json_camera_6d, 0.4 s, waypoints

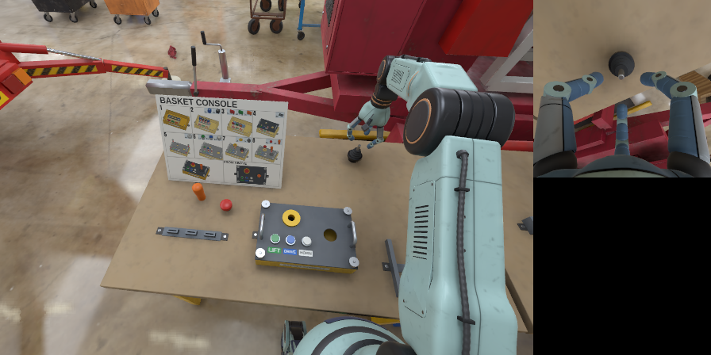R 349 -143 818, 0 57 82, -42 -74 52, 59, tips 0 -38 147, 32 19 147, -33 19 147. Base. Camera 701, 0 -57 -82
{"arm": {"position": [0.349, -0.143, 0.818], "rotation": [-0.909, 0.342, -0.239, -0.418, -0.744, 0.522], "gripper": 0.059, "thumb": [0.000, -0.038, 0.147], "index": [0.032, 0.019, 0.147], "middle": [-0.033, 0.019, 0.147]}, "base": [0.000, 0.000, 0.000]}

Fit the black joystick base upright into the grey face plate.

{"arm": {"position": [0.344, -0.132, 0.821], "rotation": [-0.908, 0.345, -0.236, -0.418, -0.745, 0.520], "gripper": 0.060, "thumb": [0.000, -0.038, 0.147], "index": [0.033, 0.019, 0.147], "middle": [-0.033, 0.019, 0.147]}, "base": [0.000, 0.000, 0.000]}
